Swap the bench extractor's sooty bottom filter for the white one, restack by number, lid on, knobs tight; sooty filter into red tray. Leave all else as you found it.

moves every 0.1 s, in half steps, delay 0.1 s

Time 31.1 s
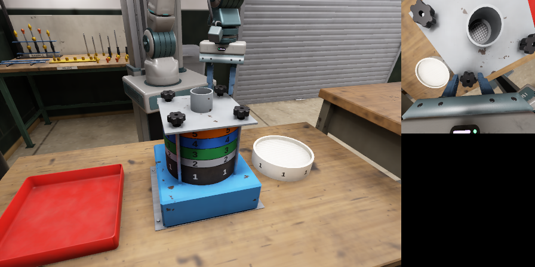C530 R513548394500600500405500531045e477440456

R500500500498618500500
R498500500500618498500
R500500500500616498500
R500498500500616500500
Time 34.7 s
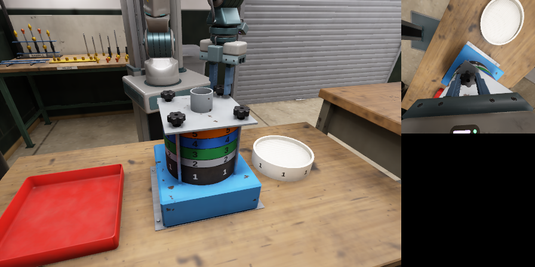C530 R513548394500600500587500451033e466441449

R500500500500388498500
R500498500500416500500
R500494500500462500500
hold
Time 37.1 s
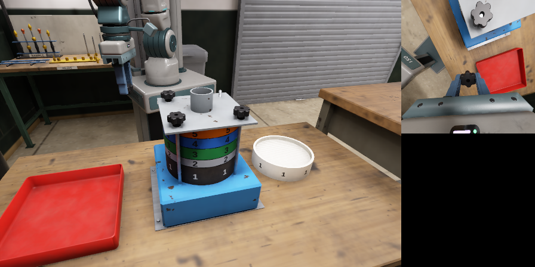C530 R446549394501600500489500401033e451436463

R421592514500596500500
R431598513498596500500
R443604510499596502500
R453610512500594502500
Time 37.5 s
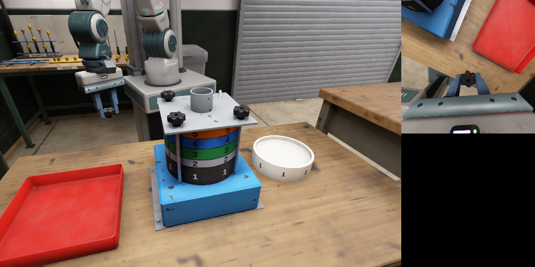C530 R430570396501600500426500432033e444440451

R465616509500594500500
R473618507500596500500
R481618505500594502500
R488616503499592502500
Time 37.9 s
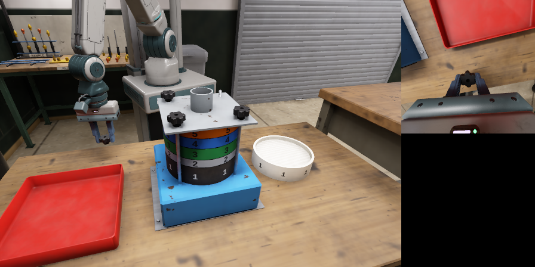C530 R423595398501600500400501497033e438453431

R494588501498568500500
R499548502498530500500
R500520500
R502514500500500500500
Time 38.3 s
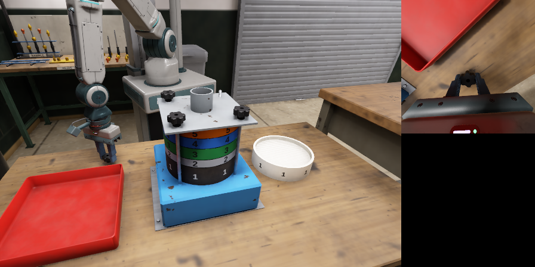C530 R421611398500600500407500536033e433467417

R502510500
R500506500
hold
hold
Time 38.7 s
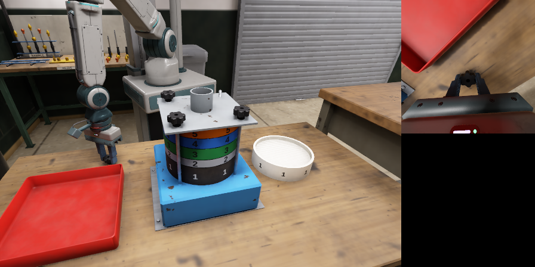C530 R422612398500600500407500536033e432468416

R500500500500500500500
hold
hold
hold
R500500500500500500515
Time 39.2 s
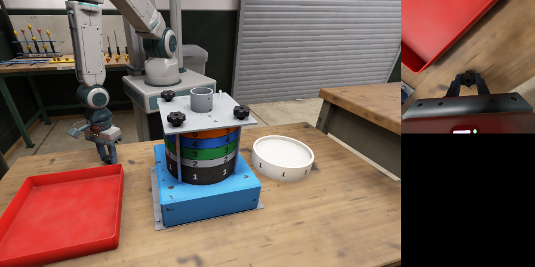C530 R421612398500600500407500536033e432468417

hold
hold
hold
R500498500
R500478500500498500500
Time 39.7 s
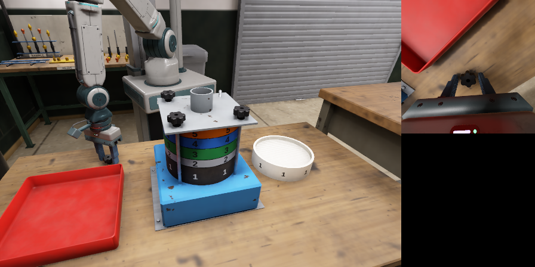C530 R421612398500600500407500536048e432468417

R502452500500500500500
R507418496500522500500
R516394490500548500500
R530386478500560500500
